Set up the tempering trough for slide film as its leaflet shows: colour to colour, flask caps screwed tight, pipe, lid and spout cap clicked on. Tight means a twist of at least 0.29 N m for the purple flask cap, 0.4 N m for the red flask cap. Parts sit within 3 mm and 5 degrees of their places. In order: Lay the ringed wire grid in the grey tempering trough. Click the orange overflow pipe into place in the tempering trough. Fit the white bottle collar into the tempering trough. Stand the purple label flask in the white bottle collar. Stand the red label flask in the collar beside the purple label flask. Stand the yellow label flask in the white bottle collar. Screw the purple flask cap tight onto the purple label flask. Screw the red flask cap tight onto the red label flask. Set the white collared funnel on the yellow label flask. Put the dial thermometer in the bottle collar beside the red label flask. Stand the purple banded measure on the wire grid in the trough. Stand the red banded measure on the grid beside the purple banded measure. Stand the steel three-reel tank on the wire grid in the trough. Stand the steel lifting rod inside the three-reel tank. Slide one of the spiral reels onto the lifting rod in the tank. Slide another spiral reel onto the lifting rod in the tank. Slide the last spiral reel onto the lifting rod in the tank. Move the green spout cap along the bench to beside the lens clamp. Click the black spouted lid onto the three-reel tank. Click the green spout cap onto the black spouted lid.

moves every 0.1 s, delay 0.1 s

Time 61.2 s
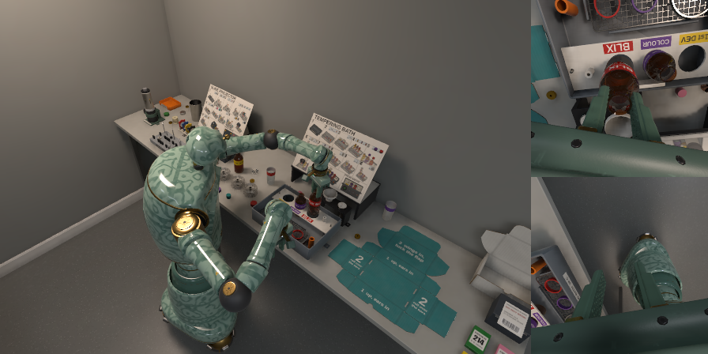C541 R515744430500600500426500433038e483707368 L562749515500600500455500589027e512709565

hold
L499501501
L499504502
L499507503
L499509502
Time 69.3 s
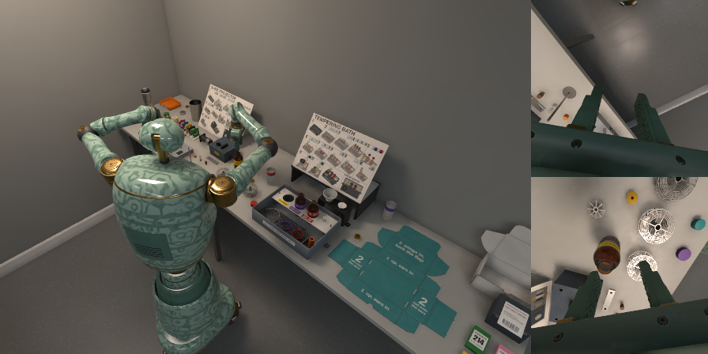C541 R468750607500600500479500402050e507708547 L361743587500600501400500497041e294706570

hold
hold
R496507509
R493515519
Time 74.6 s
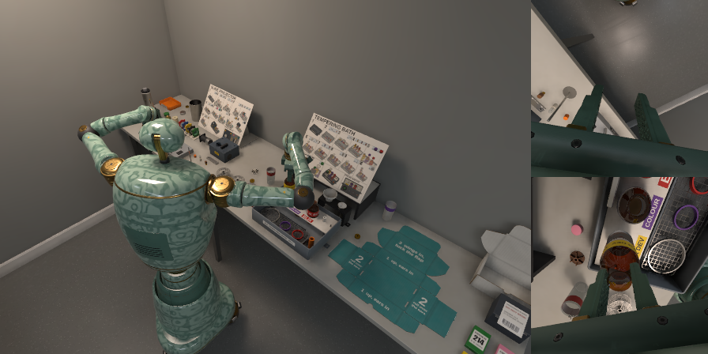C541 R534752542500600500476500403027e540713472 L362743587499600500400499498041e294706570

R499519500
R499518500
R499518500
R499518500
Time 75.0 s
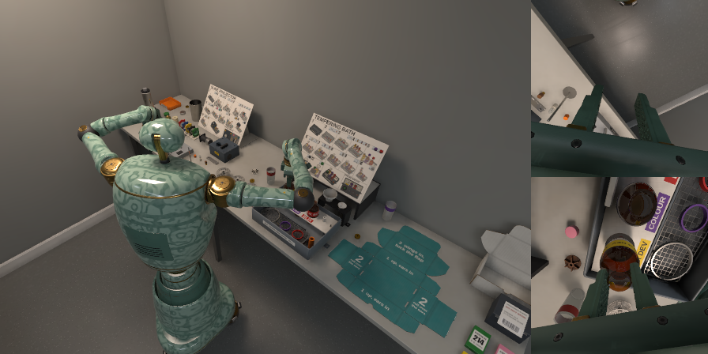C541 R534760542500600500476500403027e540714471 L362743587499600500400499498041e294706570

R500518500
R500516500
R500514499
R499508499
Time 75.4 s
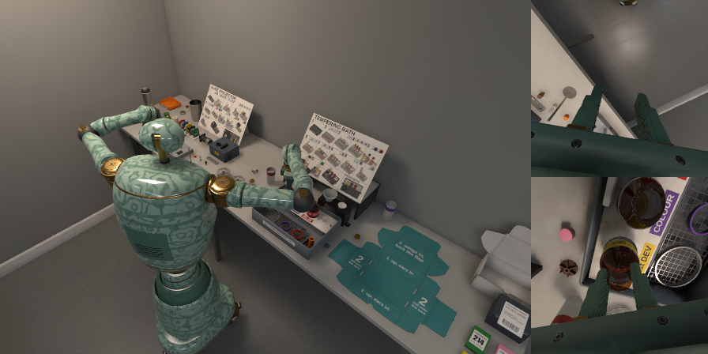C541 R534768542500600500476500403027e540715470 L362743587499600500400499498041e294706570

hold
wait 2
R500499500500500500500
hold
hold
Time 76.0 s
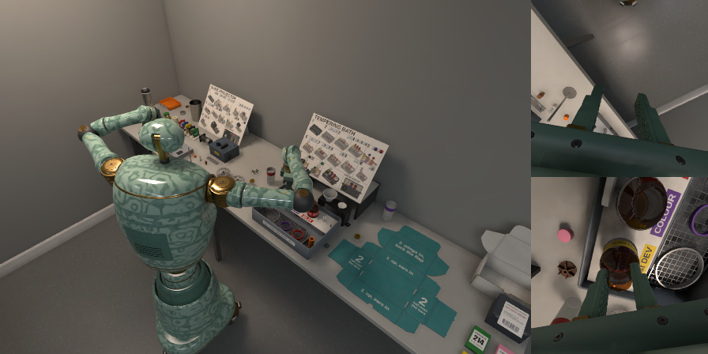C541 R534769542500600500476500403027e540715470 L362743587499600500400499498041e294706570

hold
R500500499500500500527
hold
hold
R500499500
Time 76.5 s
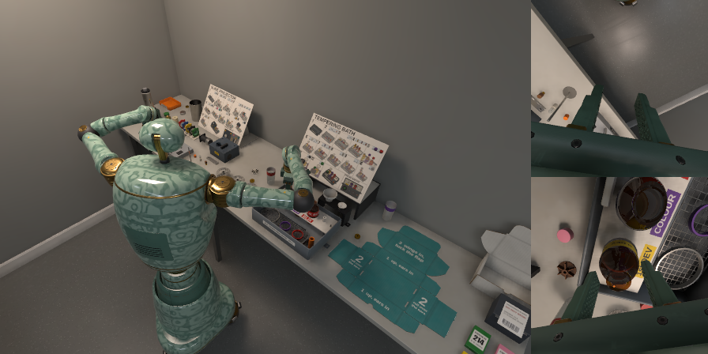C541 R534769542500600500476500403054e540715470 L362743587499600500400499498041e294706570

R499494500
R497481500
R487475503
R467485509
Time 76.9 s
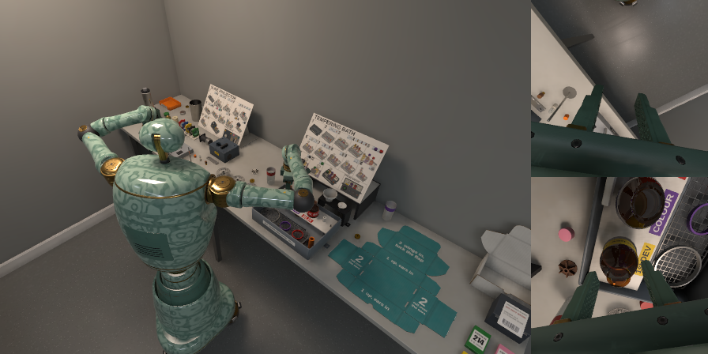C541 R533766542500600500476500403054e540715470 L362743587499600500400499498041e294706570

R451500515500499500500
R443509518
R441512518
R441513517500499501500
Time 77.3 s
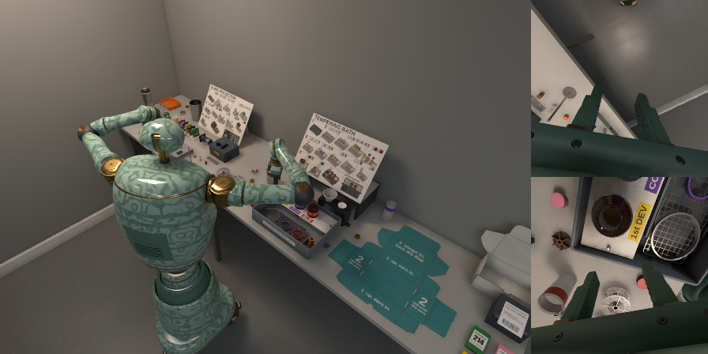C541 R516763548501600500477501403054e541714480 L362743587499600500400499498041e294706570

R442514517e495502549
R441514518
R441514518499500501500
R441514517
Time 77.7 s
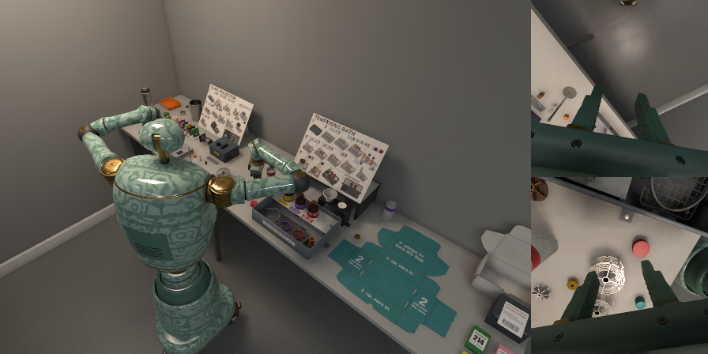C541 R492769555501600500478500402054e539715501 L362743587499600501400499498041e294706570

R441514517500499501500
R440513518
R440513518
R441514518
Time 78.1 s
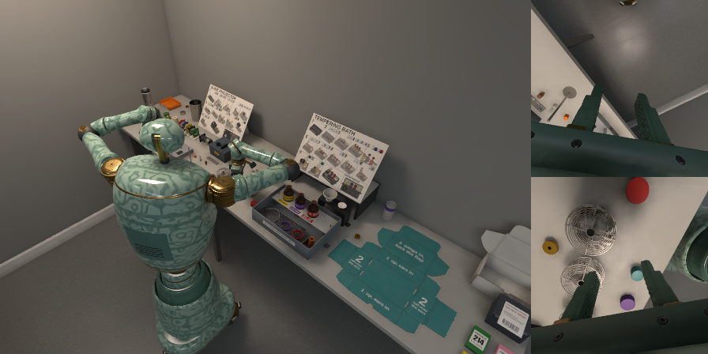C541 R467775562500600499479499402054e529720525 L362743587499600501400499498041e294706570

R445515517500499501500
R452516515
R462516511
R476516507
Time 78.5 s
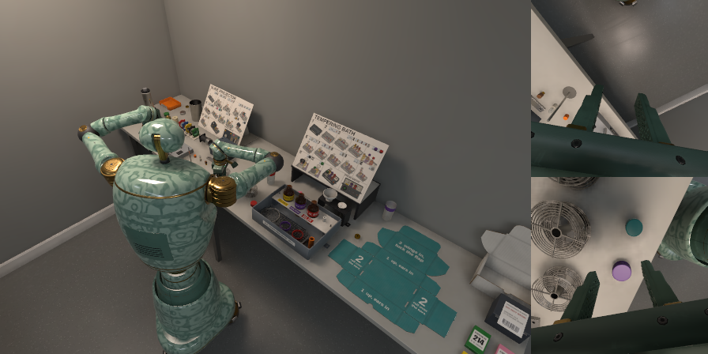C541 R445781569500600499480499402054e512725543 L362743587499600500400499498041e294706570

R488514504
R495508501
hold
R500499500
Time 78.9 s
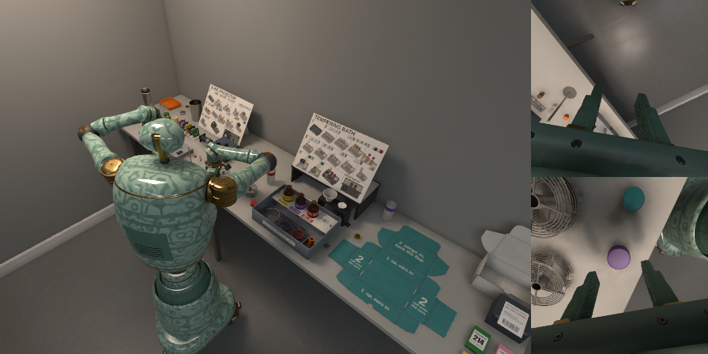C541 R438786571500600499480499402054e506728547 L362743587499600500400499498041e294706570

hold
hold
R501509500500500499500
R502518500
R502522499
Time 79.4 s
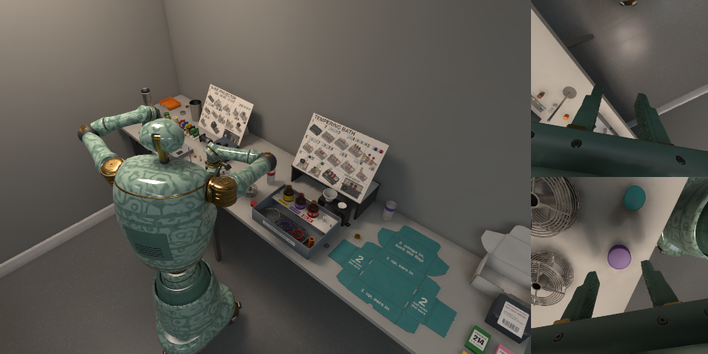C541 R438787571500600499480499402054e506729547 L362743587499600500400500498041e294706570

R501522499
R500518500
R500513500
hold
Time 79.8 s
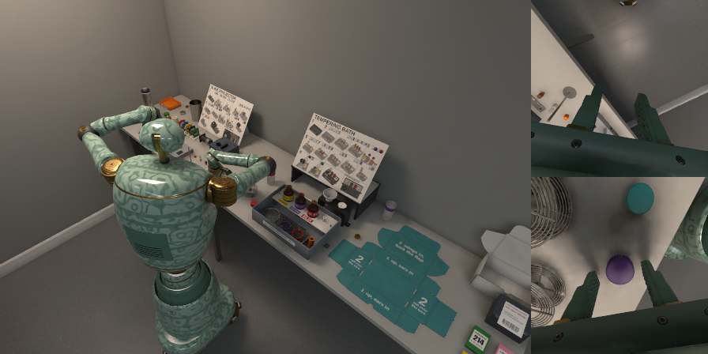C541 R439796571500600499480499402054e505734546 L362743587499600500400499498041e294706570

R500502499
hold
hold
R500499500500500500477
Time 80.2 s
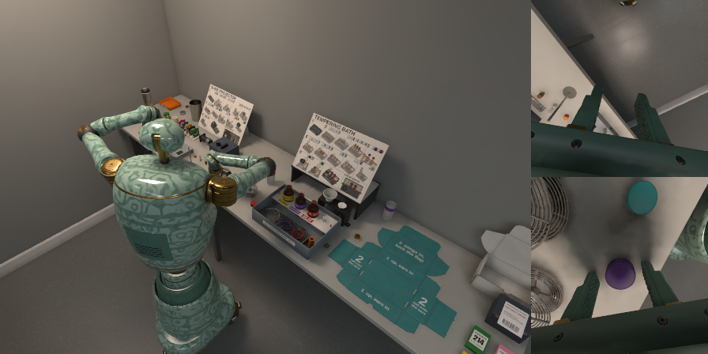C541 R439798571500600499480499402054e505735546 L362743587499600500400500498041e294706570

hold
hold
R500500499500500500496
R500497499
R502485501500499500500
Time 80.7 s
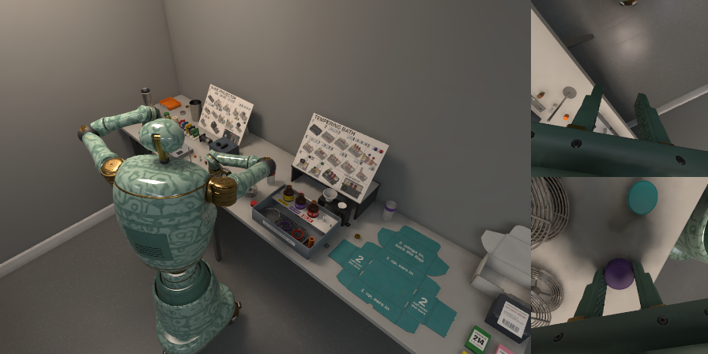C541 R439798571500600499480499402034e505735546 L362743587499600500400499498041e294706570

R507472505500497500500
R520465513500491500500e513476496
R533464521500486500500e518473491
R540464526500483500500
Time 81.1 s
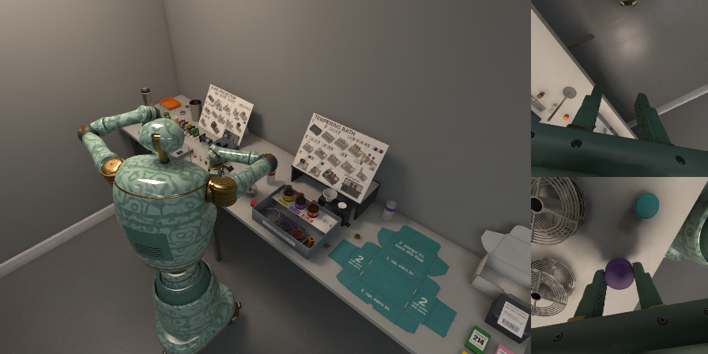C541 R442789574500600499486499401034e508728545 L362743587500600500400500498041e294706570

R540464527500482500500
R539464527500482499500
R540464527501483499500
R541464527501483500500
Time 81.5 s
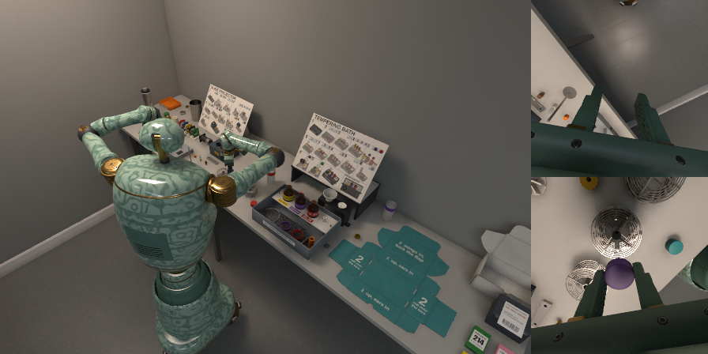C541 R459774585500600499511499401034e515716541 L362743587500600500400500498041e294706570

R539466526500483500500
R535469524500484499500
R530473520501486499500
R523478515501489499500
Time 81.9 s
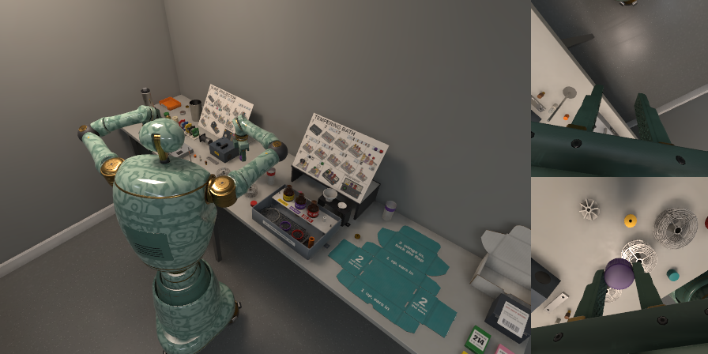C541 R475760596500600499534499406034e517705538 L362743587499600500400499498041e294706570

R517485511500492500500
R509492506
hold
hold
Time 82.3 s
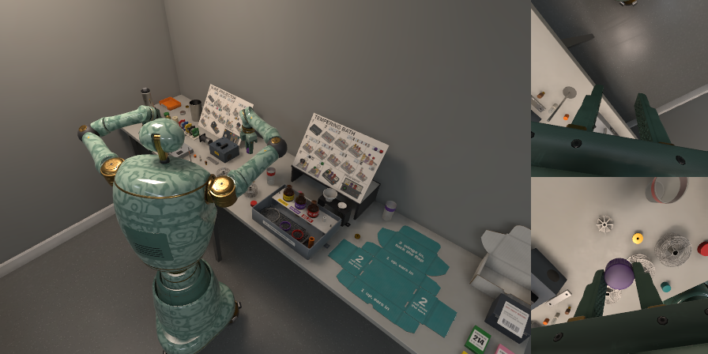C541 R483753601500600499545500411034e516701538 L362743587499600500400499498041e294706570

hold
B499499500
B497495500
B494489500
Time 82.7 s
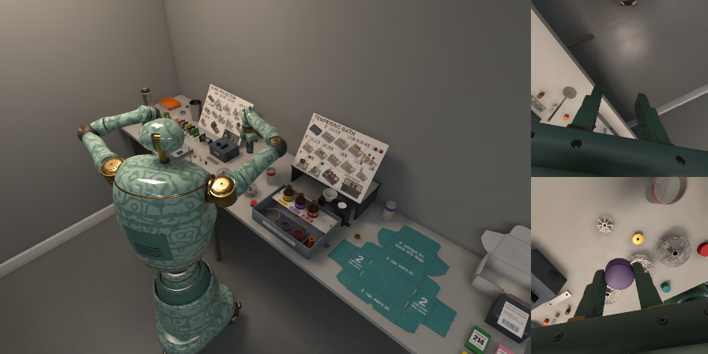C541 R483753601500600500545499411034e517701538 L362743587500600500400500498041e294706570

B490483500
B487477500
B484471500
B481466500
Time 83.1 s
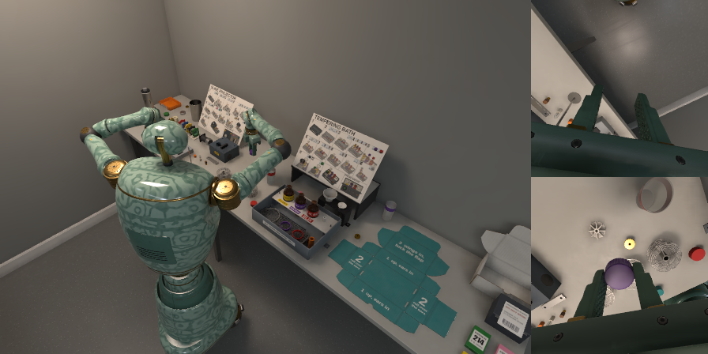C541 R488753596500600499545499411034e522701532 L367743582500600500400500498041e300706565

B478462500
B476459500
B475455500
B474453500
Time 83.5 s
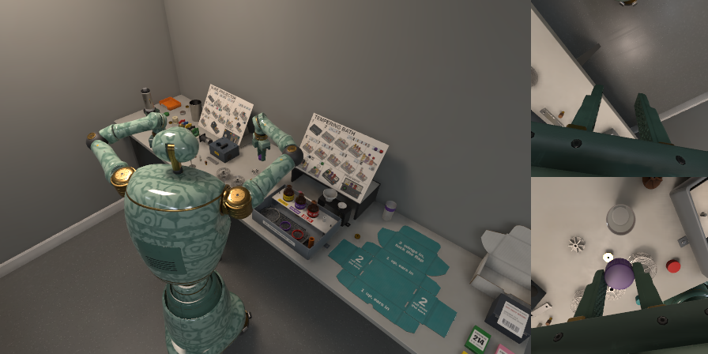C541 R501753584500600500545499411034e535701520 L380743570500600500400500498041e312706553

B472451500
B471450500
B471449500
B471449501
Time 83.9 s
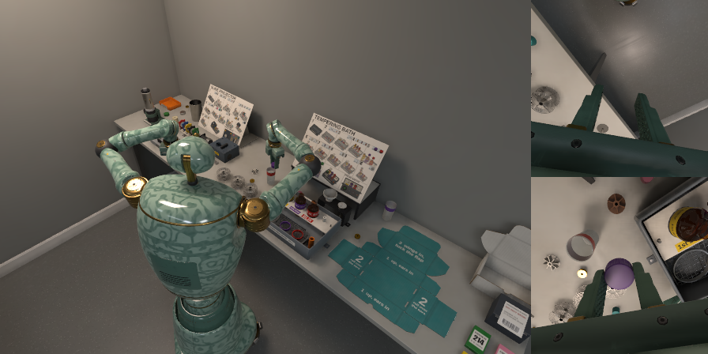C541 R518753568500600500545499411034e552701504 L397743554499600500400500498041e329706537

B472451500
B473453500
B475456500
B476458500
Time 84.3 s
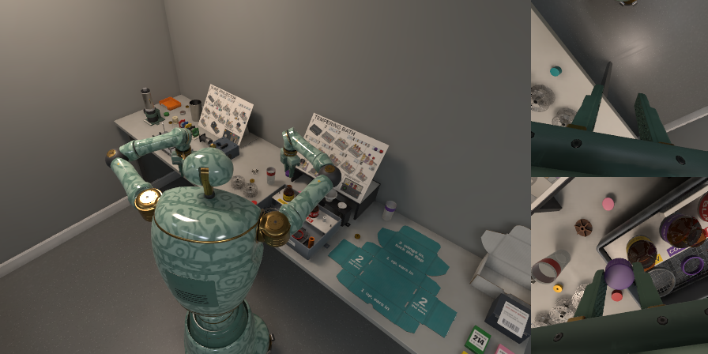C541 R535753551500600500545500411034e569701488 L414743537499600500400499498041e347706520

B478462500
B481467500
B484472500
B487476500
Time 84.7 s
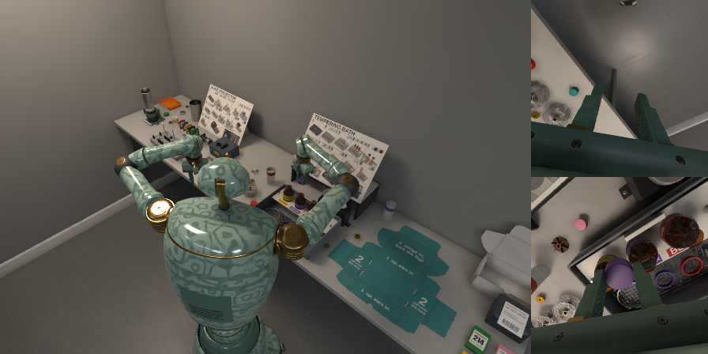C541 R549753538500600500545500411034e583701475 L428743524499600501400499498041e360706507

B490482500
B493488500
B496494500
hold
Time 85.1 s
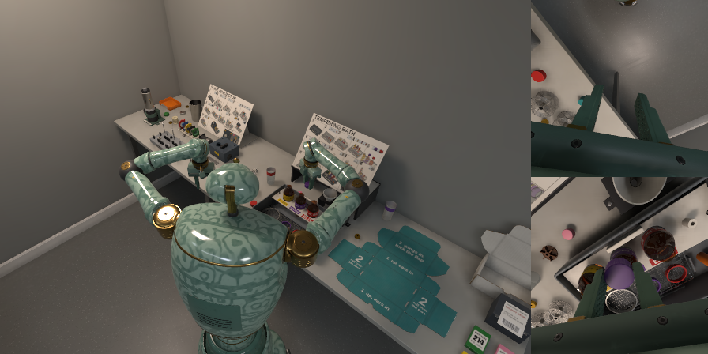C541 R556753532500600500545500411034e589701469 L435743518499600501400499498041e367706501

hold
hold
hold
R498503501500493500500 L510502500502510498527
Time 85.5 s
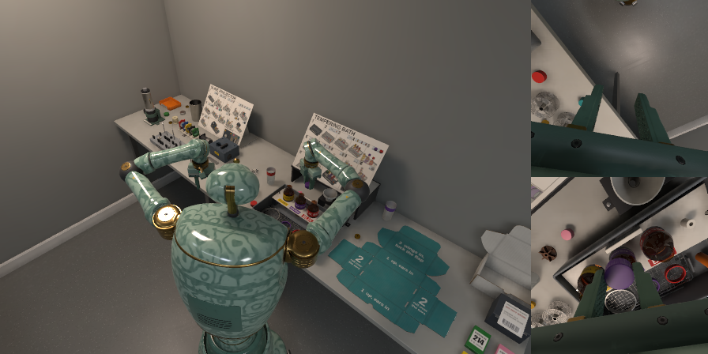C541 R556753532500600500545499411034e590701468 L435743518499600500400499498041e367706501

R496507503500485500500 L521505501505521496500
R495510504500481500500 L528508501507528495500
R496510504500481500500 L531508501509531495500
R496508503500484500500 L532508501510532495500
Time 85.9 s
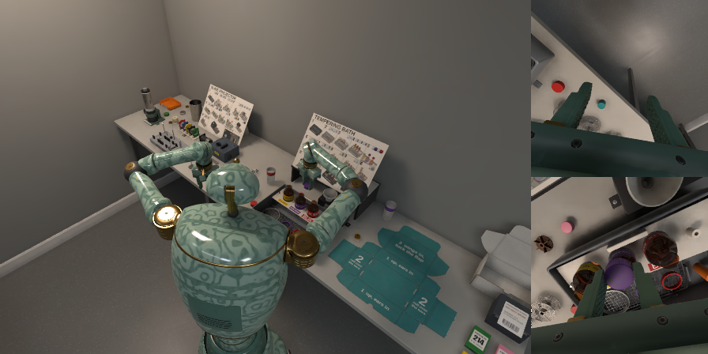C541 R555756533500600499559499420034e588701469 L442745518504600506403503522068e371709504

R497505502500489500500 L532508501511532496500e518523513
R499502501 L532509501511531497500e521526513
L532508501512532498500e523527512
L532508501513531499500
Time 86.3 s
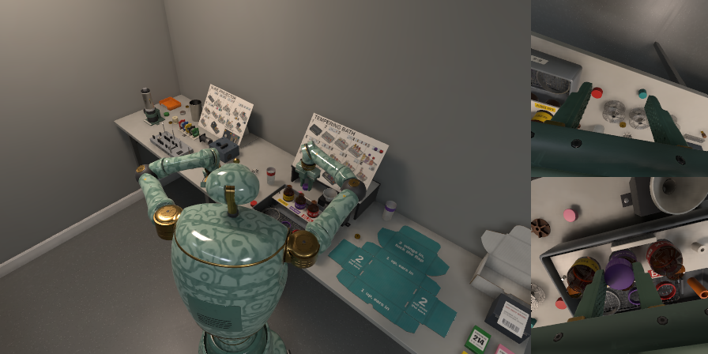C541 R553759534500600499572499431034e587702471 L455749519515598516423501564068e379718510

L532507501514531499500
R500500499500499500500 L532508501515531500500
L532508501516530501500
L532508501516529502500e528531502
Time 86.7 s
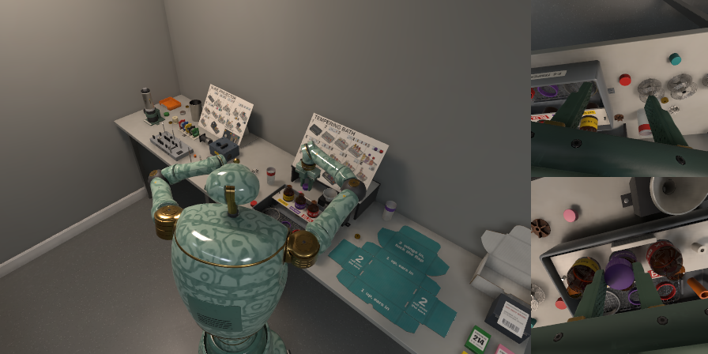C541 R553759534500600499572499431034e587702471 L469752520525593526459486590068e389729514

L532507500517529503500e529533500
L531507501518529503500
R499499500 L531507501519528504500
L532507501519527505500
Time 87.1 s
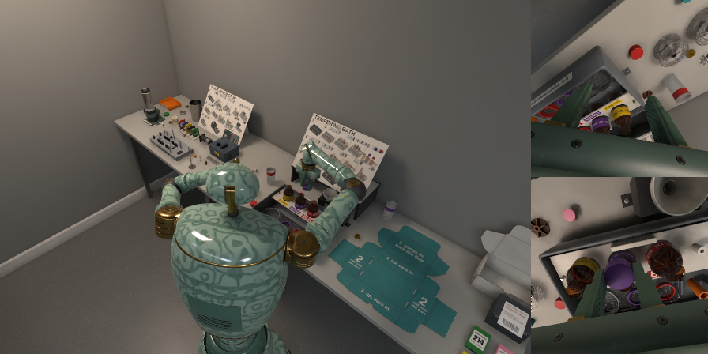C541 R554759534500600499573499431034e587702471 L482755521534587535500462593068e401742514

L532507500520527506500
L532507501521527506500e526530488
L531507501522525507500
L531507501522524508500
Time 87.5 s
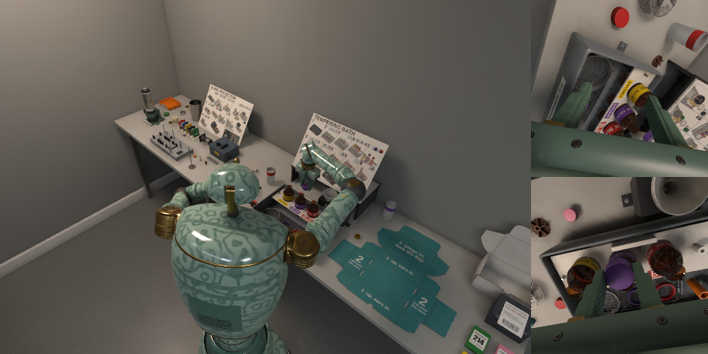C541 R553759534500600499573499431034e587702471 L496759521543579544538440571068e412753510

R500499499 L531507500523524508500
L531507500523524509500
L531507501524523510500
L531507501525521510500
